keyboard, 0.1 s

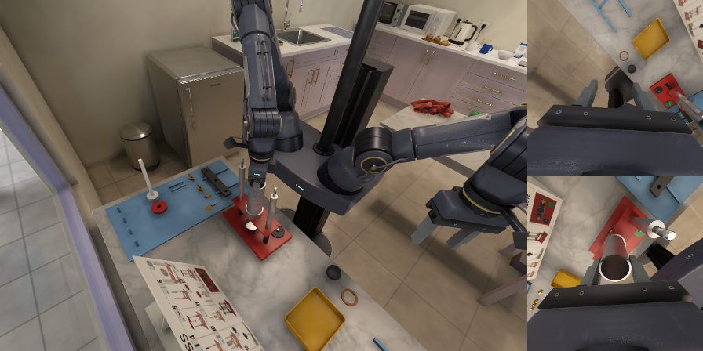R 29 528 492, 0 100 0, 12 0 99, 51. L 392 397 253, 0 100 0, -99 0 12, 63. Base. Camera 762, 7 70 72, 100 -9 0

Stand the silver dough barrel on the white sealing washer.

R> f1 z13
